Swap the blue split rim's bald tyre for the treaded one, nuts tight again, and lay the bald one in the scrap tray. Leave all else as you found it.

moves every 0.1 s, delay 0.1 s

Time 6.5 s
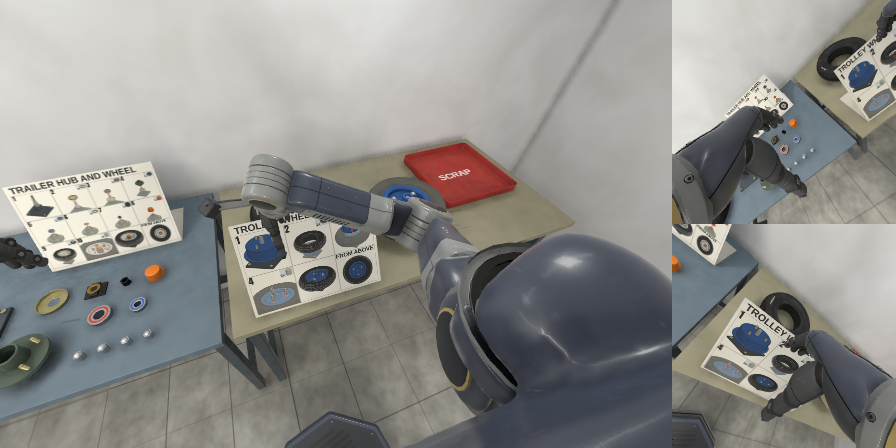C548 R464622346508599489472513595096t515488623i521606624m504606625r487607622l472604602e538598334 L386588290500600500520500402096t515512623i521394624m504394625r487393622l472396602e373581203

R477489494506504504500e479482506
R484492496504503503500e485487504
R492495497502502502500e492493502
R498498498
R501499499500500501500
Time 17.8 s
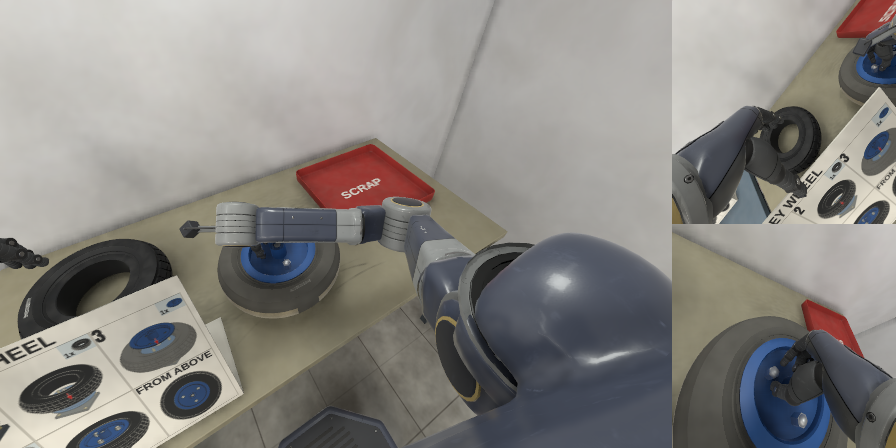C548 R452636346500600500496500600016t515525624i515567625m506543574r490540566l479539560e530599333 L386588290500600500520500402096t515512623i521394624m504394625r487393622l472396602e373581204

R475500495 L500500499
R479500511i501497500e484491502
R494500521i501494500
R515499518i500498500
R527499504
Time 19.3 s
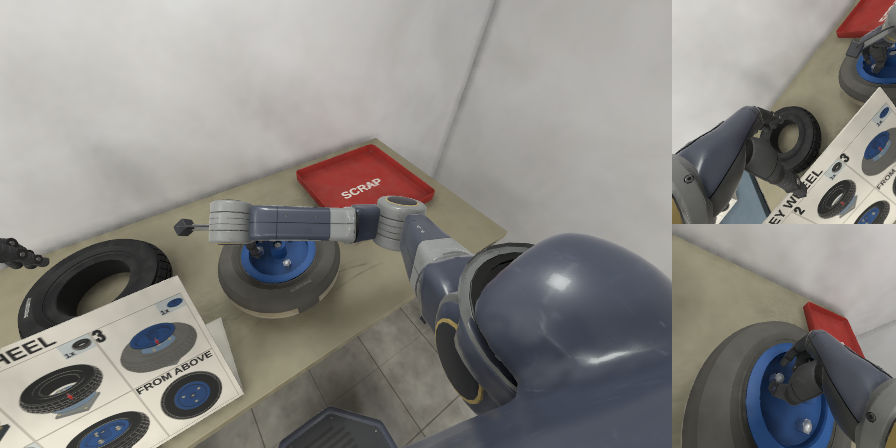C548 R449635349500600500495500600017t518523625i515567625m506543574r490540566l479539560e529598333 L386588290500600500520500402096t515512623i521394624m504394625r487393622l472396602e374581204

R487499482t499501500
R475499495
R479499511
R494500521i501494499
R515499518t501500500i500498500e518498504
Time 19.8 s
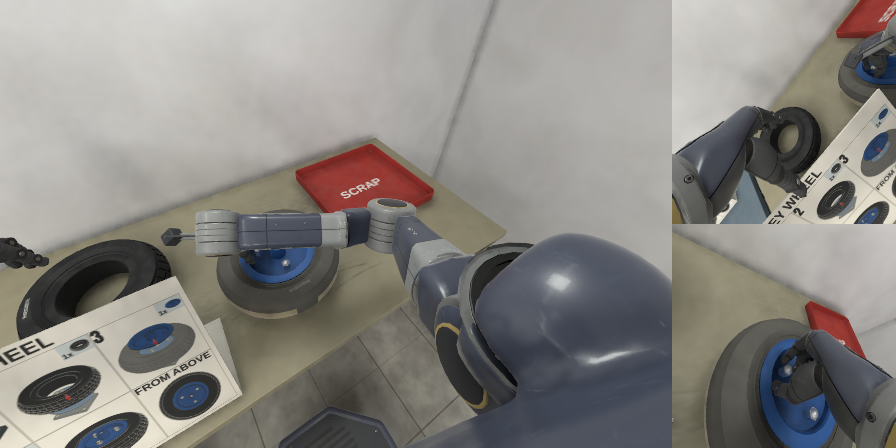C548 R446635344500600500496500600015t514526624i515569625m506543574r490540566l479539560e523598332 L386588290500600500520500402096t515512623i521394624m504394625r487393622l472396602e373581204

R527499504e525502502
R523499487e516505499
R507500477t497504499
R486500481t500501500
R475500495
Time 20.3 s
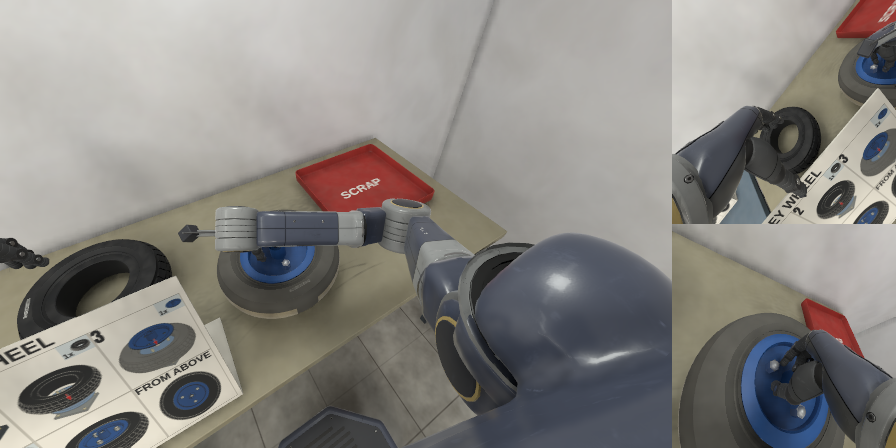C548 R452635344499600500496500600015t515525624i515568625m506543574r490540566l479539560e529600333 L386588290500600500520500402096t515512623i521394624m504394625r487393622l472396602e373581203

R479499512
R494500521i501493499
R515499517i501498500e517498504
R528499504i500501500e526502502
R523499487e516505499
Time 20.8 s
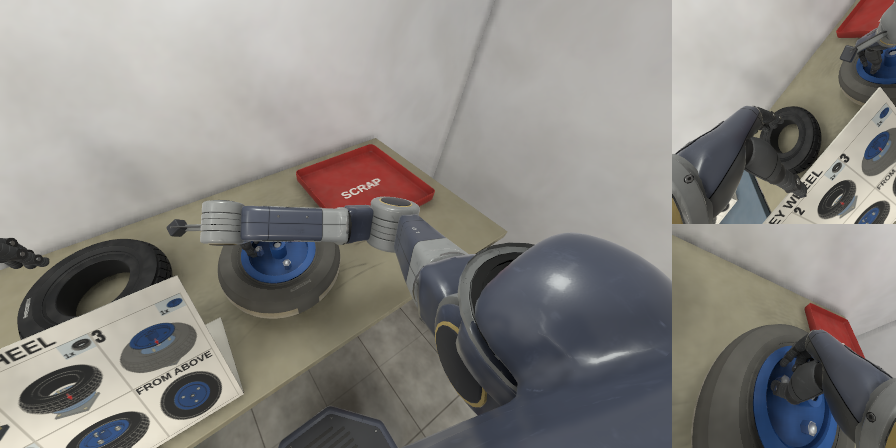C548 R447635348500600500496500600014t515526625i515566625m506543574r490540566l479539560e526598333 L386588290500600500520500402096t515512623i521394624m504394625r487393622l472396602e374581204

R511499477t496504499e502505497
R502500482t499501499
hold
hold
hold
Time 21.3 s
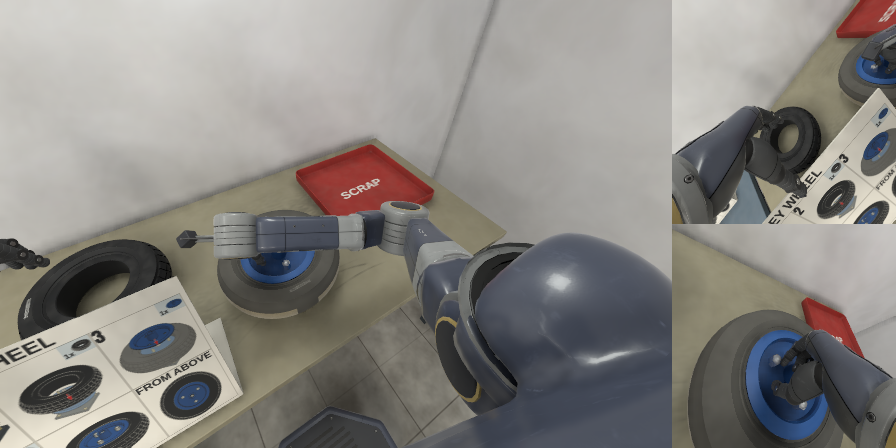C548 R453635342500600500496500600014t515526624i515567625m506543574r490540566l479539560e529600332 L386588290500600500520500402096t515512623i521394624m504394625r487393622l472396602e374582204

R487499499
R475499500
R477499511
R492500521i501494499
R513499518e516498504
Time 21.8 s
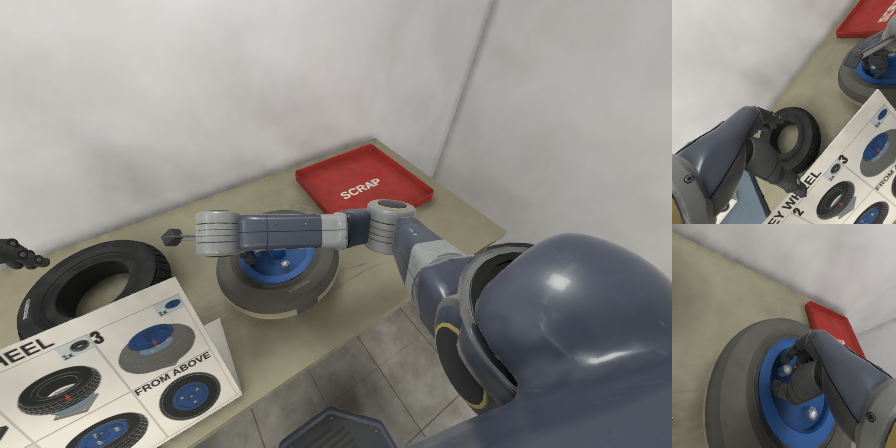C548 R446635343500600500496500600017t515526624i514572626m506543574r490540566l479539560e522599332 L386588290500600500520500402096t515512623i521394624m504394625r487393622l472396602e373582203

R527499505e525502503
R523499488t498501500e517505500
R510499477t497504500
R488500481
R474500493t500501500
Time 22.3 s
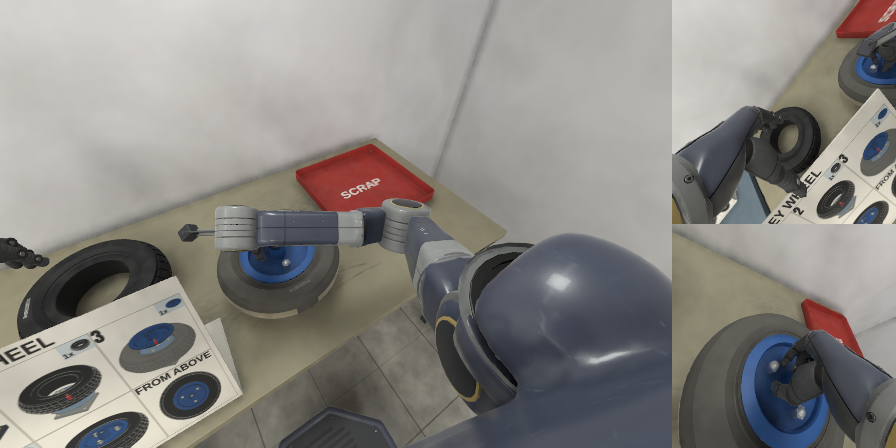C548 R452635345499600500496500600015t515525624i515567625m506543574r490540566l479539560e529600333 L386588290500600500520500402096t515512623i521394624m504394625r487393622l472396602e373581204

R478499510i501498500
R493500521
R514499518e516497504
R527499505t500499500
R523499489
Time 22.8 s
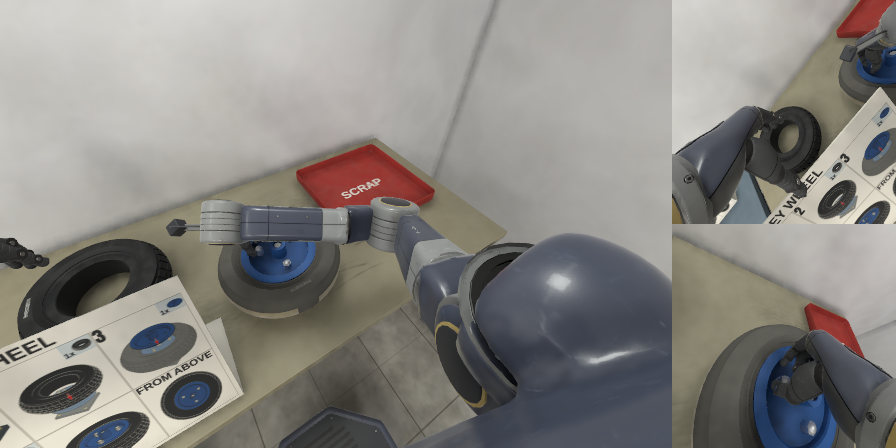C548 R448635348500600500495500600015t517525624i515567625m506543574r490540566l479539560e526598333 L386588290500600500520500402096t515512623i521394624m504394625r487393622l472396602e374581204

R509499478t496503499
R488500480t499501500
R475500493
R478500510e483491502
R492500521i501493499
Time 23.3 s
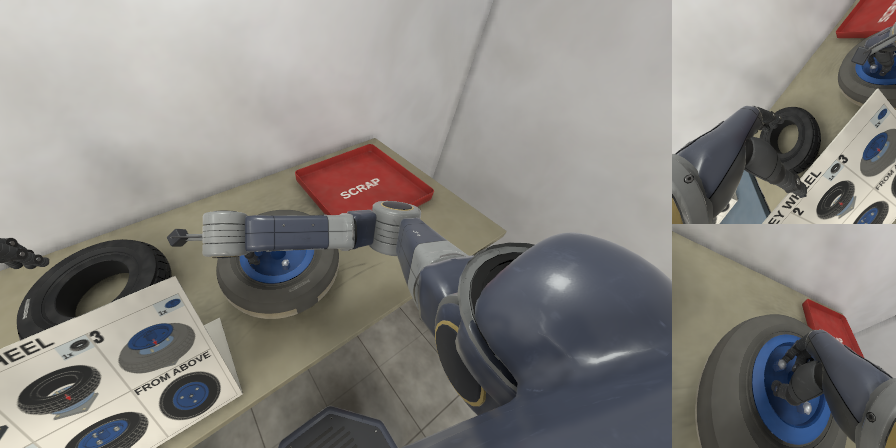C548 R447635343500600500496500600018t514525624i514573626m506543574r490540566l479539560e524600332 L386588290500600500520500402096t515512623i521394624m504394625r487393622l472396602e373581204

R513498518t501500500i500498500
R527498506
R524500488
R510500477t497504499
R488500480e483498499
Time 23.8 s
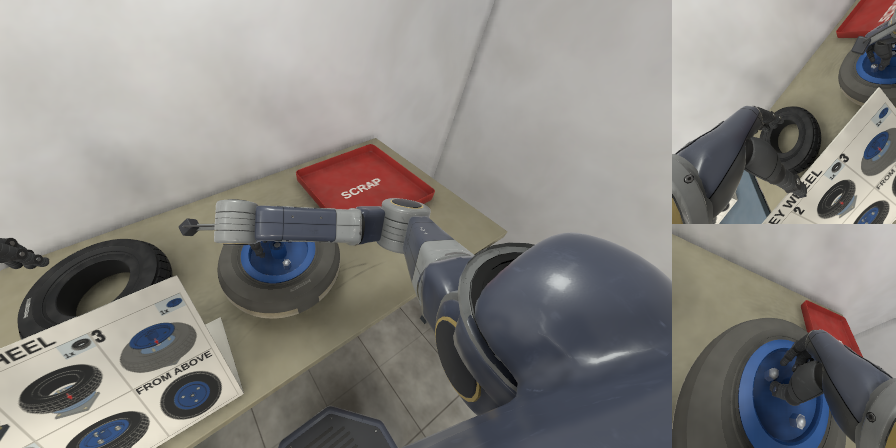C548 R452635347500600500496500600016t516524624i515568626m506543574r490540566l479539560e530600333 L386588290500600500520500402096t515512623i521394624m504394625r487393622l472396602e373581204

R474499494t500501500
R478499511
R493500521i501493499
R513499518i500498499
R527499505
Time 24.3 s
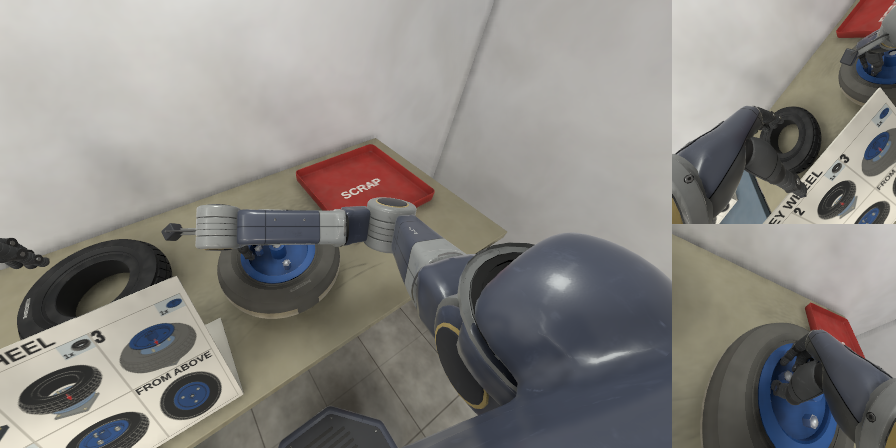C548 R446635347500600500496500600015t515526624i515568626m506543574r490540566l479539560e524598333 L386588291500600500520500402096t515512623i521394624m504394625r487393622l472396602e374581204

R524499488i500501500e517504500
R510499477t496503499
R488500481t499501500
R474500494
R478500510
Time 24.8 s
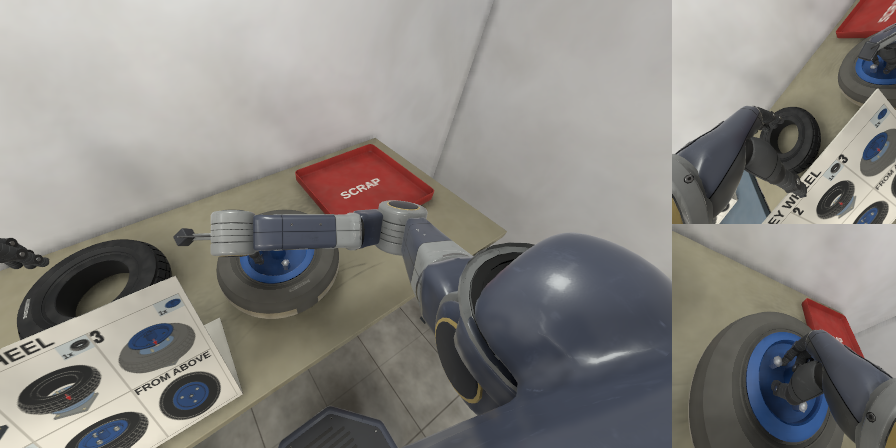C548 R452635342499600500495500600015t515526624i515568625m506543574r490540566l479539560e526600332 L386588290500600500520500402096t515512623i521394624m504394625r487393622l472396602e373581204

R493500521i501493499
R513498518i500498500e516497504
R527498505e525501503
R523499488e517506499
R509500478t497504499e501506497
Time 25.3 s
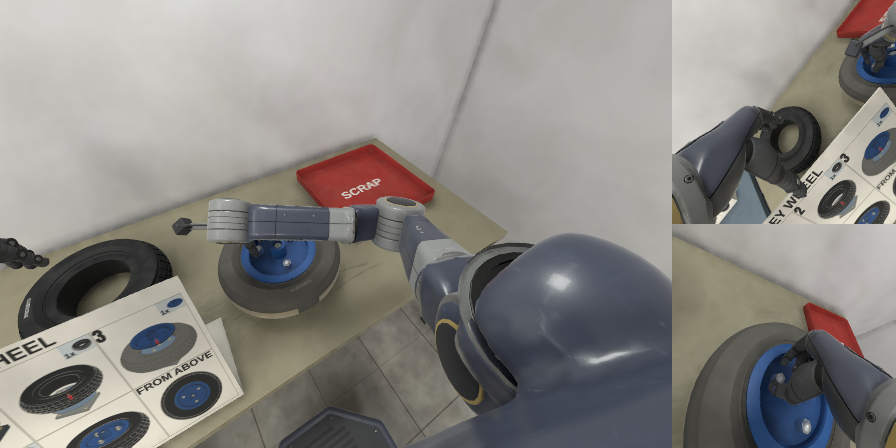C548 R449635348500600500495500600017t518523625i515568625m506543574r490540566l479539560e529598333 L386588290500600500520500402096t515512623i521394624m504394625r487393622l472396602e374581203

R488500481t499501500e483500498
R475500493
R479499510
R493500521i501493499
R513499518
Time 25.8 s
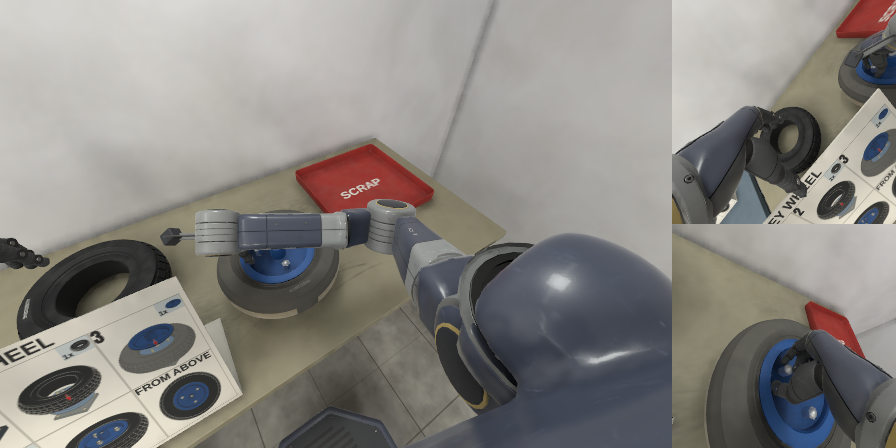C548 R446635344500600500496500600016t514526625i515570626m506543574r490540566l479539560e523599332 L386588290500600500520500402096t515512623i521394624m504394625r487393622l472396602e373581204

R527499505i500499500
R524499488e517504500
R512499478t497504499
R503500482
R500500492
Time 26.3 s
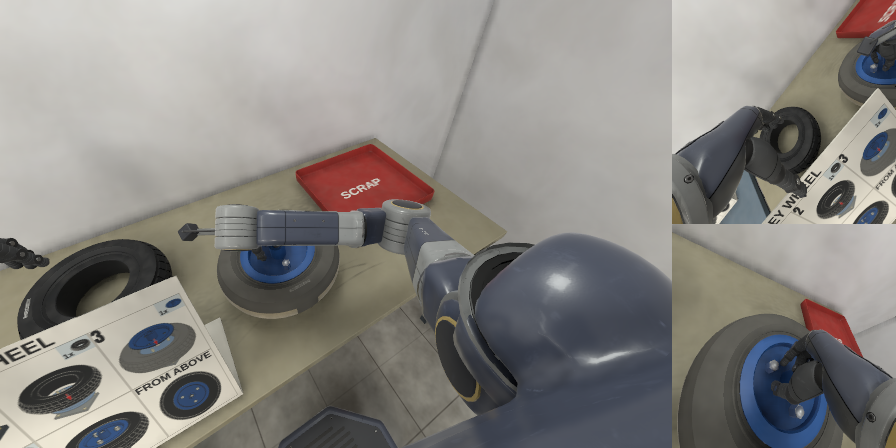C548 R453634344499600500496500600015t515525625i515568626m506543574r490540566l479539560e529600332 L386588290500600500520500402096t515512623i521394624m504394625r487393622l472396602e373581203

Rt501500500
hold
R499499500
R487499499t500499500
R475499500
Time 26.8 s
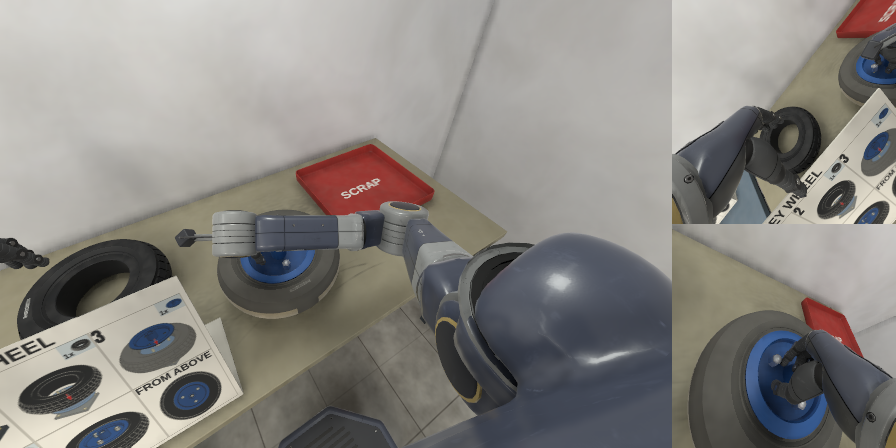C548 R453634342500600500496500600014t515526624i515568626m506543574r490540566l479539560e529600332 L386588290500600500520500402096t515512623i521394624m504394625r487393622l472396602e373581204

R478499511
R492500521
R513500518e516497504
R527499505e525501503
R524499488t498501500
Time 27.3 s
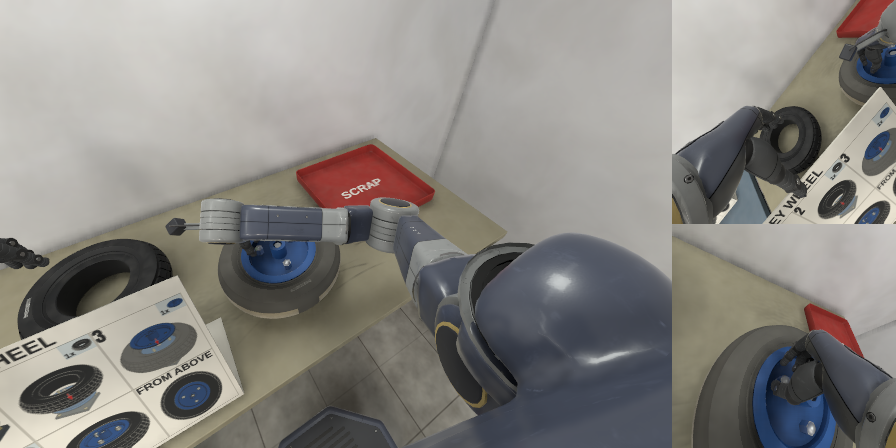C548 R448635349500600500495500600016t517525625i515568626m506543574r490540566l479539560e526598333 L386588290500600500520500402096t515512623i521394624m504394625r487393622l472396602e374581204

R510499477t496504500
R488500480t499502500
R474500492
R478500504
R492501509
